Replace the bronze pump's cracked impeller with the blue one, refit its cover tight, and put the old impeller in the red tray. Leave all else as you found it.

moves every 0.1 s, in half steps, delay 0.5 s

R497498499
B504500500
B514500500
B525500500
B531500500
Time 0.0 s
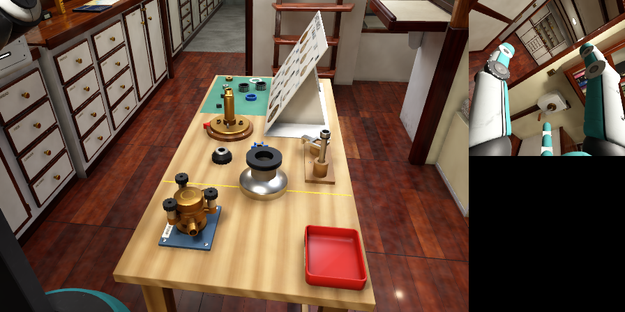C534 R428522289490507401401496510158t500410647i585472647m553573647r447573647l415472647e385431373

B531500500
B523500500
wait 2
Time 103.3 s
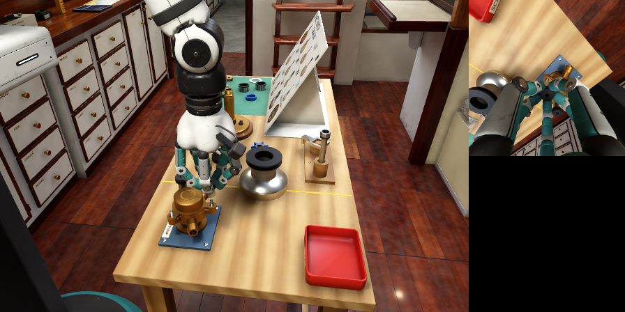C534 R485600382500600500410500544022t500481646i518494647m512515646r490515646l483495646e432451382

R525528507500598500500
R525530507500600500500
R525532505501600497500
R523532505501600497500
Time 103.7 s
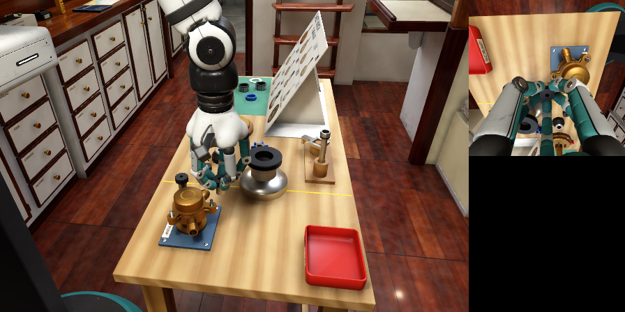C534 R491601383500600500465500594022t500481646i518494647m512515647r490515646l483495646e433452383

R521530506500600500500
R518528505500600500500
R513526502500602500500
R508522499499604498500
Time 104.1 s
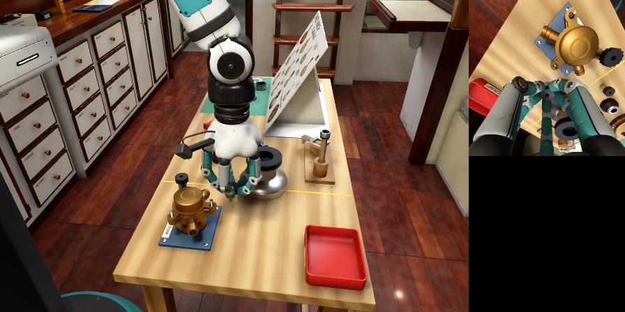C534 R497607385500600500539500592021t500481646i519494647m511515646r489515646l483494647e439459384

R504520501499604498500
R500520500502584499500
R499520498502542499500
R499518498
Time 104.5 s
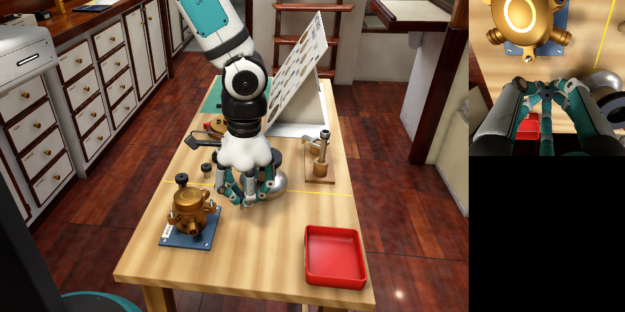C534 R502614386500600500592500539021t500481646i519494647m511515646r489515646l483494647e444466385

R497514499
R497508499499500498500
R497506499i486502493r509490493l512505494
hold
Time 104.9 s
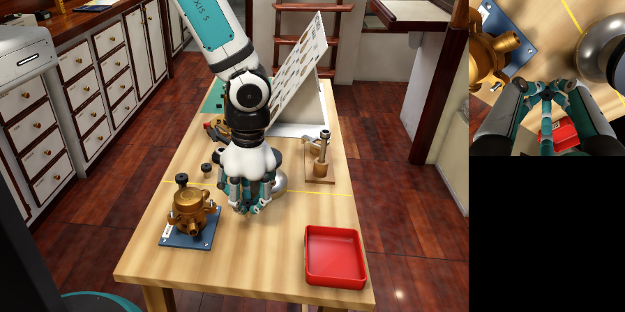C534 R503620387500600500596500473021t500481646i519494647m511515646r489515646l483494647e447471385

R497500499
hold
hold
Rt500504498i492502497m496494497r505494497l507502497
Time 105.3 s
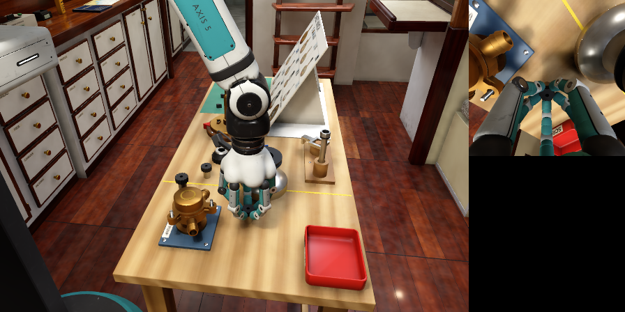C534 R503623387500600500596500472021t500481646i519494647m511515646r489515646l483494647e448473385

Rt500501500i499500500m500499500r500499500l501500500
Rt500499500i501500500m500501500r500501500l499500500
Rm500501500r500501500
Rt500499499i501500499m500501499r500501499l499500499
Rt500499500r499501500
Rt500495500i504498500m503504500r497503500l496499500
Rt500492500i508497500m505507500r494508500l490497500
Ri507497500r496506500l492497500
Rt500497500i504498500m503504500
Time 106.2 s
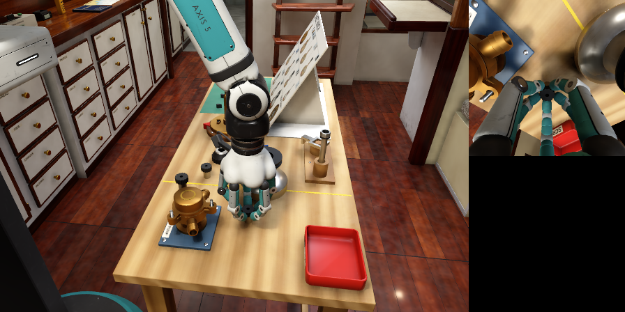C534 R503623387500600500596500472025t500480647i520494647m512517647r488516647l481494647e449474385

Rt500499500m501501500
hold
hold
hold
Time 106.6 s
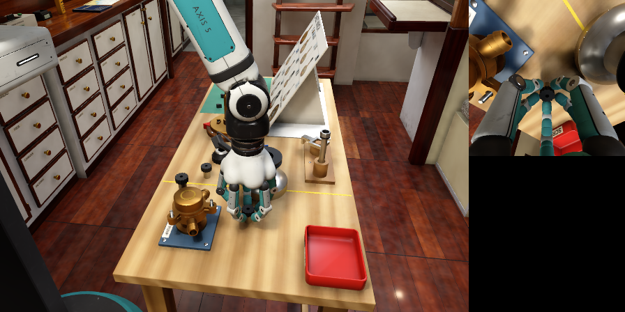C534 R503623387500600500596500472033t500475646i523493647m514520647r486519647l478493647e449474385

R497488499t500502500i498501500m498498500r501498500l503501500
R497478499t500502499i495502498m498497498r503496498l504501498
R497470499t500500501i498501500m500499500r501499500l501500500
R496466499501508502500t500501500i498501500m499499500r501499500l501500500
R490460501501544502500t500503499i495502498m497496498r503496498l505502498
R485452500500580500500t500501500i500501500m500501500r499500500l499500500
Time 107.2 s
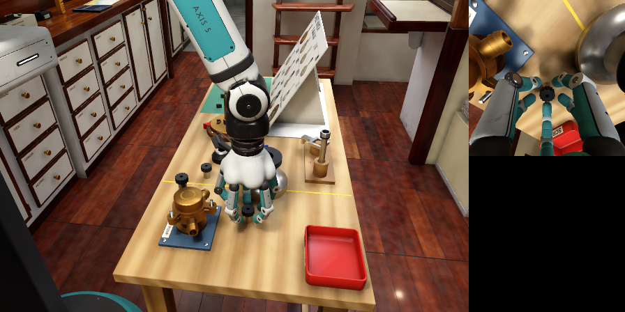C534 R503623387500600500596500472041t500471646i527491647m517523646r484523647l472491647e449474385

R470450505500596500500t500503499i496501499m498497499r502497499l504501499
R456450508500600500500t500499501i503499502m502502502r498502502l498499502
R447452511500600500500i502499501m501501501r499502501
R437458514500600500500i503499501
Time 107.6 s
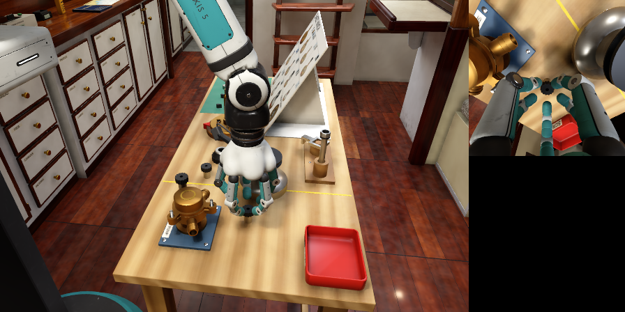C534 R503618387500600500595500469037t500473647i524492646m516521646r485521646l475492646e446470385

R433468515500600500500l499500500
R431478513500598500500
R433486513500596500500
R438492511503596501500
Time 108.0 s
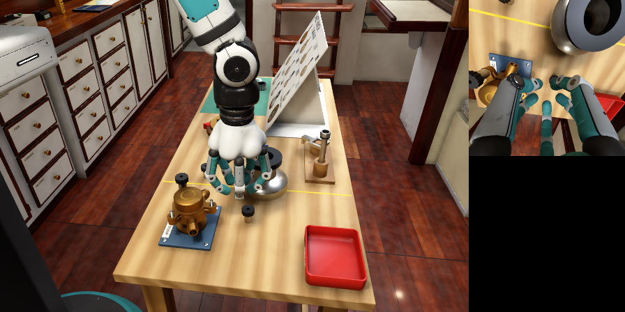C534 R497607388500600500555500416032t500475646i522493646m514520645r486519646l477493646e440460386

R447496511503596501500
R458506507500598500500
R470516505500598500500
R480522504500572500500
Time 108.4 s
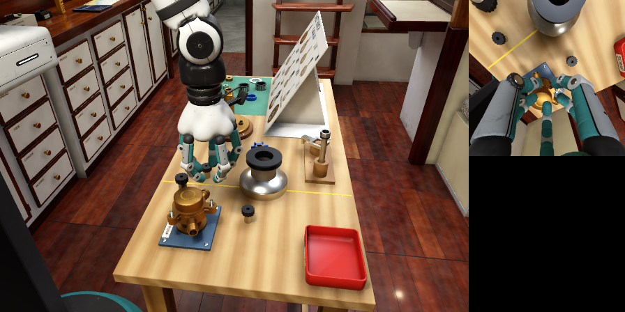C534 R483600391501600500482500402036t500474647i525492647m515521646r485521647l475492647e431450387

R490524501500532500500
R497520499
R497516499
R497508499500500500500
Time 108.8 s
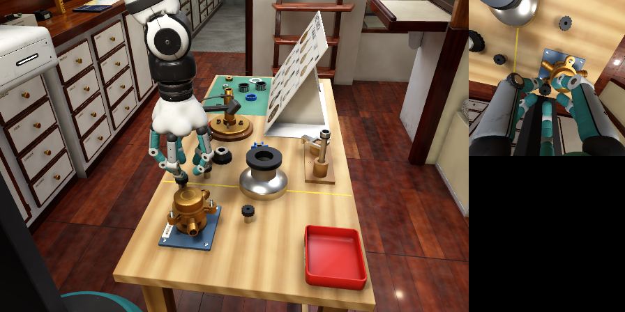C534 R471600394500600500415500448036t500474647i525492647m515521646r485521647l475492647e427446389

R497502499
hold
hold
R497498499500498500500t500502500i497501500m499499500r501498500l502500500
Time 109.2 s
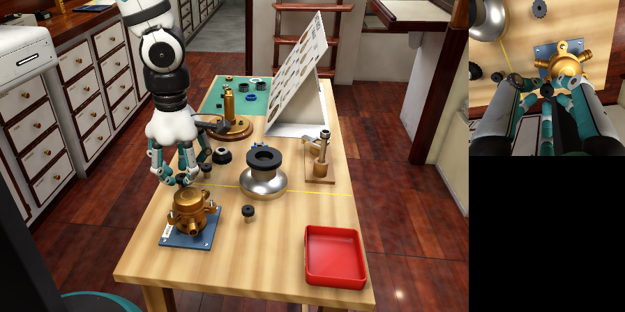C534 R469605394500600500405500469036t500474647i525492647m515521646r485521647l475492647e429449389

Rt500505500i495502500m497497500r503496500l505501500
R499498498500496500500i495502500
R499498498500486500500t500505500i494502500m497496500r503496500l505502500
R497500499500452500500t500505500i494502500m498496500r503496500l505502500
R497498499500416500500t500505500i494502499m498496500r503496500l505502500
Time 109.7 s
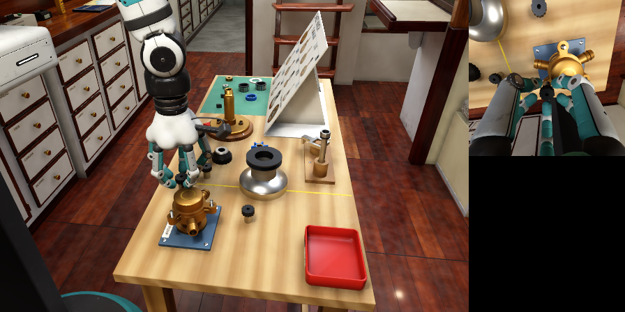C534 R469606394500600500405500469036t500474647i525492647m515521646r485521647l475492647e430450390

R497498499500400500500t500500499i499500499m497496500r500499500l503501500
R497498499502396499500t500503498i494500497m498497498r503496497l504502497
R497498499502396499500t500508496i487502494m494492495r507490494l511504494
R497498499500396500500t500513494i480504489m491487490r511486490l517506490
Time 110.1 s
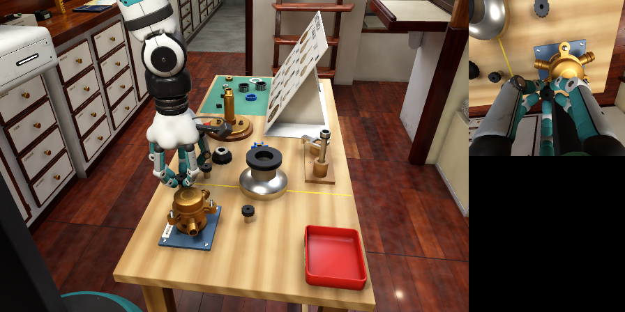C534 R470606394500600500407500464027t500479647i520494647m513518646r487518647l480493647e430450390

R497498499500396500500t500514493i479505488m490485490r512484489l519507489
R497498499500396500500
R497498499500396500500l518507489
R497498499500396500500i479503488
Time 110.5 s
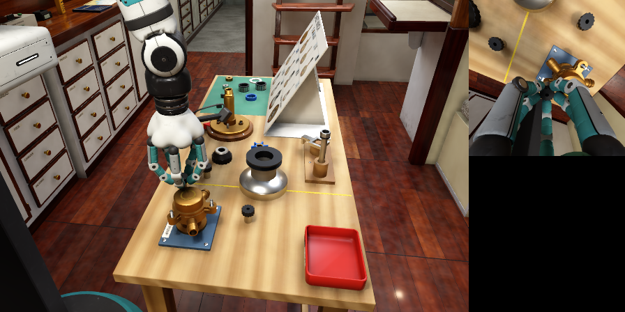C534 R470606394500600500453500412024t500480647i519495648m511516647r488516647l482493648e430450390

R497496499500396500500
R497496499500396500500
R497498499500396500500
R497498499500396500500
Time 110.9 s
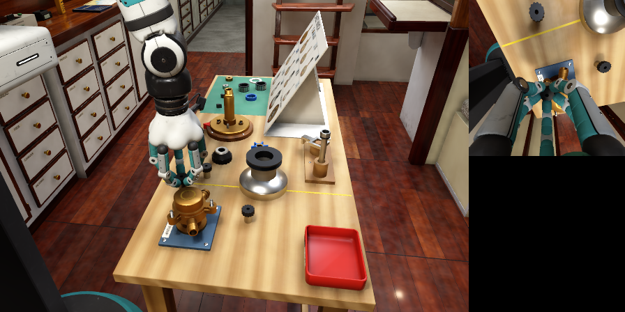C534 R470607394500600500539500408021t500482646i518497647m511515646r489515646l483494647e430450390

R497496499500396500500
R497496499500396500500
R497498499500396500500i479503489l517508489
R497496499502398499500
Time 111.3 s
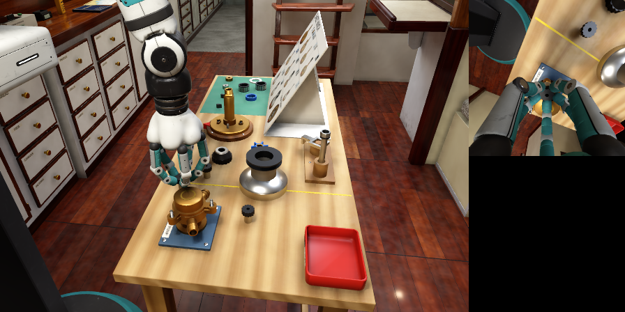C534 R469607394500600500589500455021t500482646i518496647m511515646r489515646l483494647e430450390

R497496499502398499500
R497498499500396500500
R497496499500396500500
R497496499500396500500
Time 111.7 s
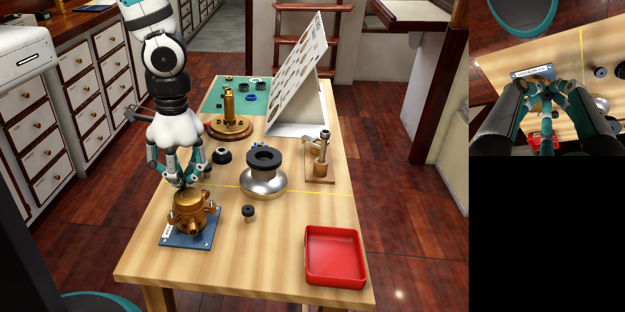C534 R469607394500600500595500532021t500482646i518496647m510515646r489515646l483494647e430450390

R497498499499396498500
R497496499499396498500
R497496499500396500500
R497498499500396500500i479502488m492485490l518509489
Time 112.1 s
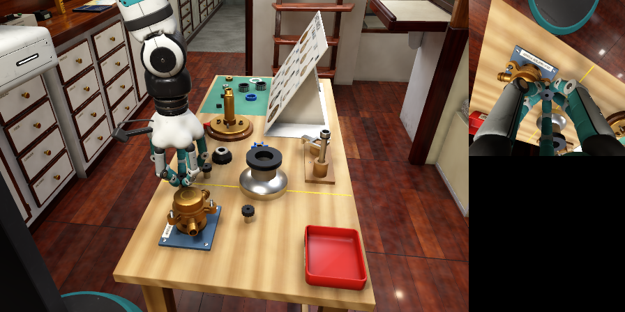C534 R469606394500600500535500594021t500482646i518496647m510515646r489515646l483494647e430450389

R497496499502398499500
R497496499502428499500
R497498499500470500500
hold
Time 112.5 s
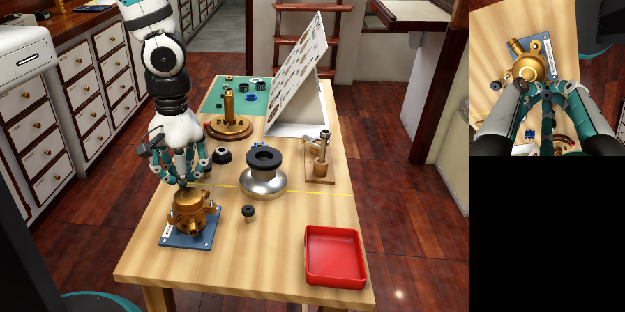C534 R470606394500600500467500594021t500482646i518496647m510515646r489515646l483494647e430450390

hold
Rt500508496i486502493m494491494r507489494l512505493
R497498499500502500500t500502499i497500499m498498499r502497499l503501499
R497498499500504500500t500499500i501500500m500501500r500501500l499500500
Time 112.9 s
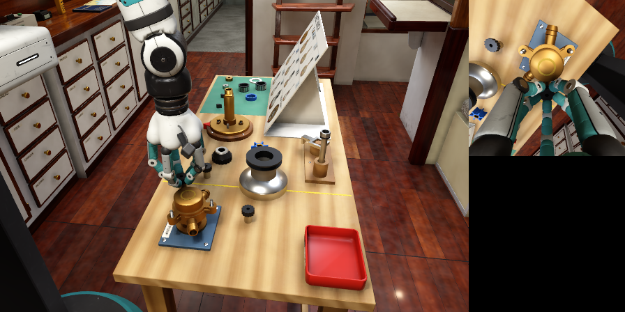C534 R470606394500600500414500551021t500482646i518496647m511515646r489516646l483494647e430450389

R497498499500514500500
R497498499500548500500t500499499m500500499r499500499
R497498499500584500500i500500499m500500499r499500499l499500499
R497498499500600500500t500497499i503499499m502503499r497502499l497498499
R497498499500604500500t500495500i507497499m503505500r497504500l494497500
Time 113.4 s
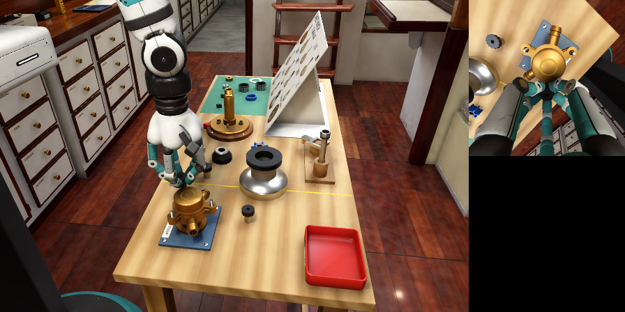C534 R470606394500600500413500549022t500481647i518495648m511515646r489516647l482494647e430450390

R497498499500604500500m503505501
R497498499500604500500i503498500m501502501r499502501l497499501
R497498499500604500500
R497498499499604498500i499500500l501500500
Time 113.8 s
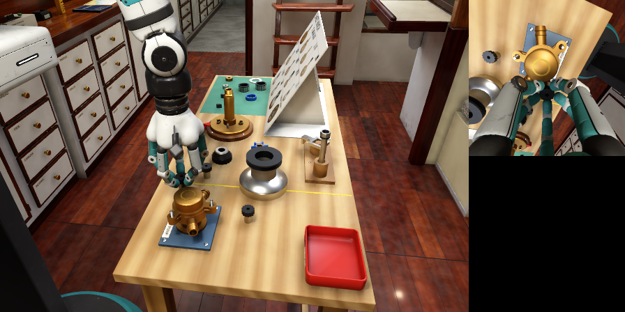C534 R470606394500600500435500576025t500479646i520495648m513516646r488517646l480494647e430450390

R497498499499604498500i499500500
R497498499500604500500
R497500499502602499500
R497500499502602499500
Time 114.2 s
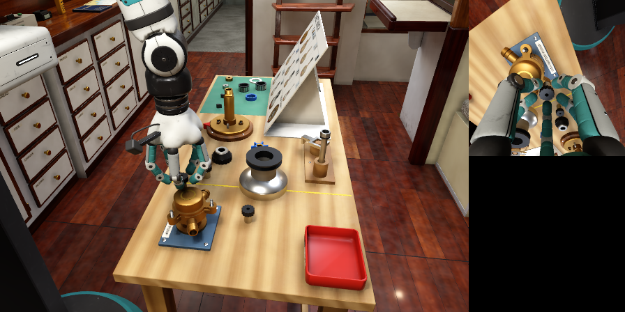C534 R469606394500600500519500598035t500475646i525492647m515521646r485521647l475492647e430450390

R497498499500604500500
R497498499500604500500
R497498499500604500500
R497498497500604500500
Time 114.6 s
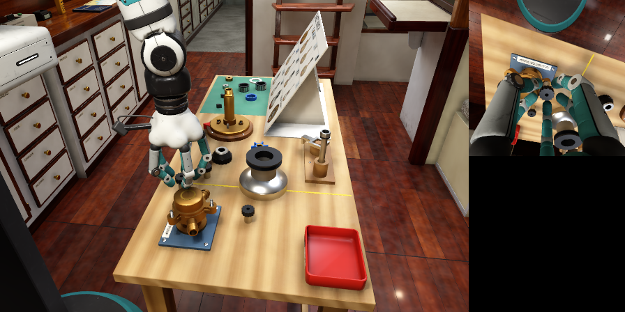C534 R469606394500600500578500563035t500474646i525492647m515520646r486521647l476492647e430450390

R497498499500604500500
R497498499500604500500
R497498499500602500500
R497498499500602500500
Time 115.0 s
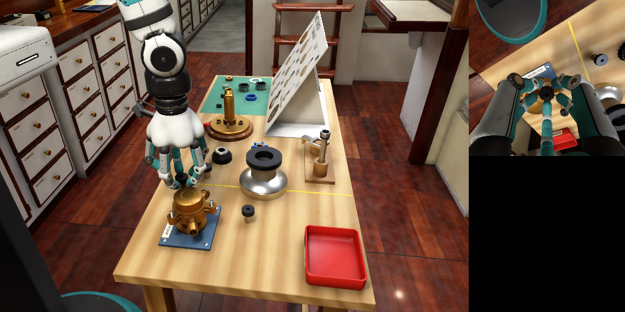C534 R469606394500600500599500489035t500474646i524492647m515520646r486521647l476492647e430450390

R497498499500604500500
R497498499499604498500
R497498499499604498500
R497498499500604500500
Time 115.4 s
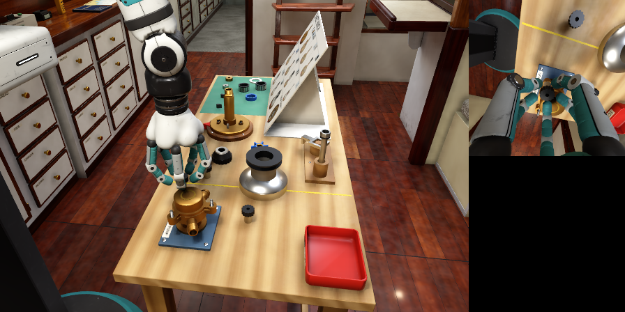C534 R469606394500600500561500421035t500474646i524492647m515520646r486521647l476492647e430450390

R497498499500600500500
R497498499500568500500
R497498499500526500500
hold
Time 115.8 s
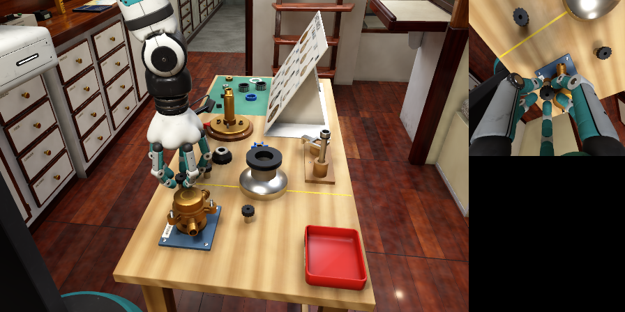C534 R469606394500600500487500401035t500474646i524492647m515520646r486521647l476492647e430450390

hold
Rt500502500i497501500m499498500r502497500l503502500
R497498499501498497500t500504500i495502500m497496500r503495500l505502500
R497500499501496497500i495502500l505502500
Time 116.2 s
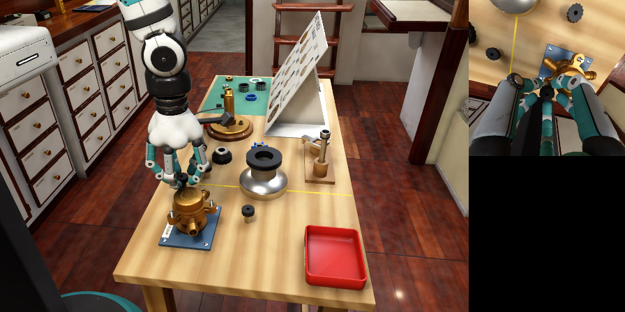C534 R469606394499600500427500432035t500474646i524492647m515520646r486521647l476492647e430450390

R499500498500486500500t500504500i495502499m497496500r503495499l506502499
R499498498500452500500t500504500i495502499m497496500r503495499l506502499
R497498499500416500500t500504501i497501500m497496500r501499500l503501500
R497498499500400500500t500500499i498500499m499499499r502498499l502501499
R497498499500396500500t500503497i493501496m497495496r505495496l506503496
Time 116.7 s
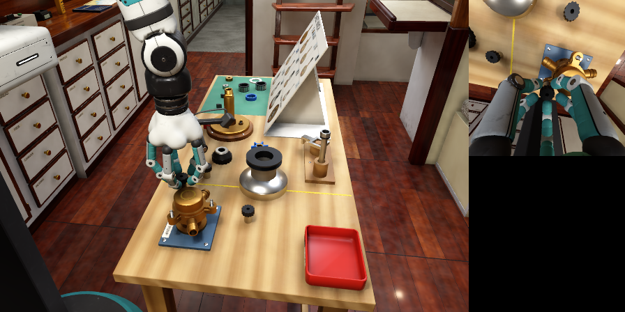C534 R469606394500600500426500433031t500476646i522493647m514519647r487519647l478493647e430450390

R497498499500396500500t500506496i489502494m494491494r508490494l511504494
R497498499500396500500t500508496i487503493m492489493r509489493l513505493
R497496499500396500500
R497496499502396499500m493490494
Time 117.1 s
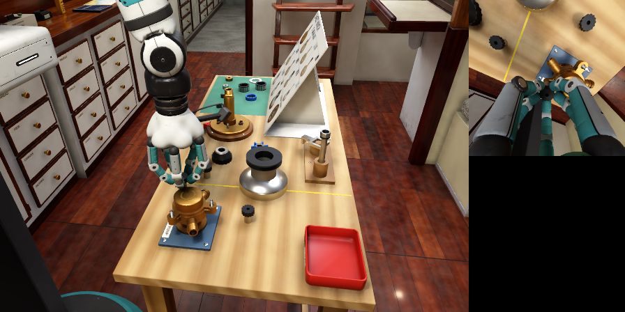C534 R469606394500600500454500411024t500480647i519495647m512516647r488516648l482494648e430450389

R497496499502396499500
R498496501500396500500r509491493
R498496501500396500500
R497496499500396500500
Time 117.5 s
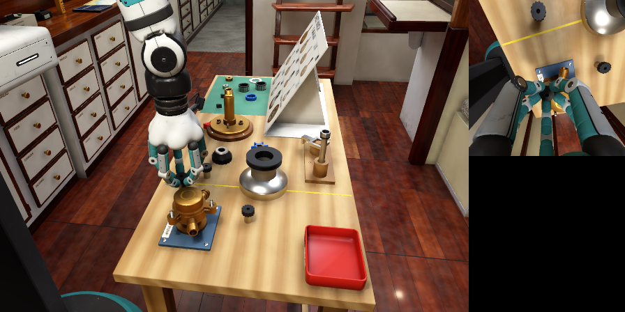C534 R469607394500600500532500405022t500481646i519495646m511515646r488514647l483494647e430450390

R497496499500396500500
R498496501500396500500
R497496499500396500500
R497496499500396500500
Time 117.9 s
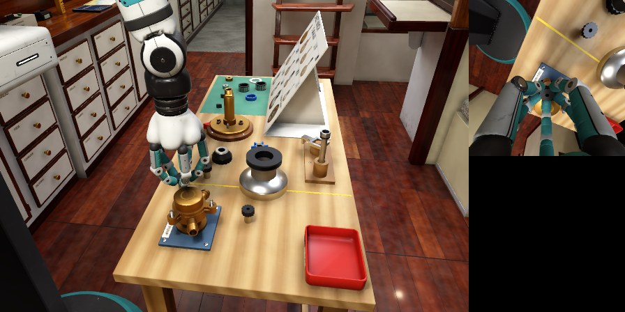C534 R469607394500600500590500456022t500481645i519495646m511515646r488514647l483494647e430450390

R496496499500398500500i487502493r510491493l512506493
R496496499502398499500
R496496499500396500500
R496496499500396500500
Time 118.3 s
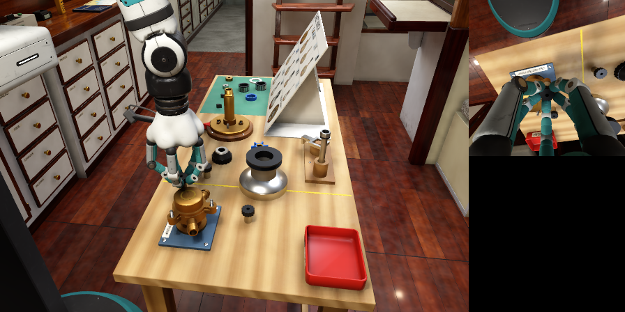C534 R470607394500600500594500534022t500481645i519495646m511515646r488514646l483494647e430450390

R496496499500396500500
R497496499500396500500
R497496499500396500500
R497496499500396500500
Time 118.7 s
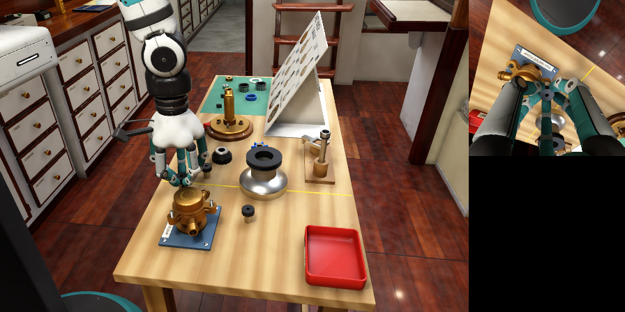C534 R470606394500600500542500591022t500481646i518495646m511515646r489514646l483494647e430450389

R497496499500400500500
R497496497500432500500
R497496497500474500500
hold
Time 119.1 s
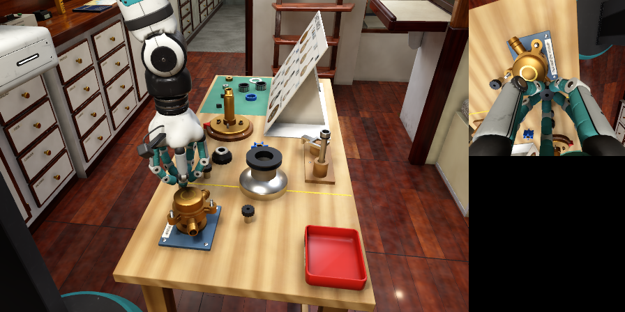C534 R470606394500600500465500593022t500481646i518495646m511515646r489515646l483494647e430450390

R497496499502500499500
hold
Rt500505498i489502495m493492495r508493495l510504494
Rt500503499i492501497m495494497r506495497l507503497
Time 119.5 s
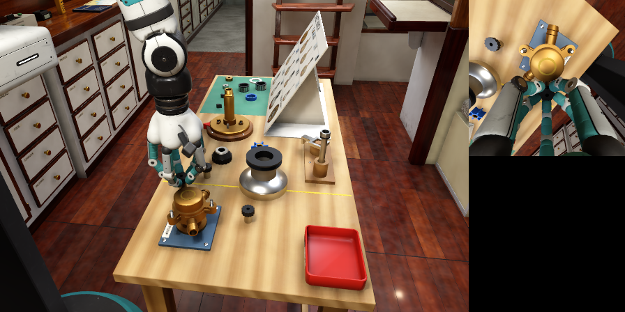C534 R470606394500600500413500550022t500481646i518495646m511515646r489515646l483494647e430450390

Rt500501500i497501499m498498499r502498499l503501499
R497498497500502500500t500500499i500500499m500500499r500500499l500501500
R497498497500504500500t500500499i500500499m500500499r500500499l500500499
R497498499500508500500t500499499i501500499m500500499r500500499l499500499
